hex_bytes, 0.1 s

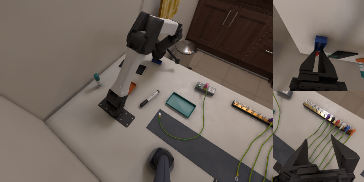R 586 512 126, -8 84 54, 99 1 12, 75. L 119 617 641, -49 81 32, -54 1 -84, 11. Camera 632, 0 84 54, 100 0 0

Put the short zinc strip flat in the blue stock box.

8008008008008008000007FD8057FD800800800B83
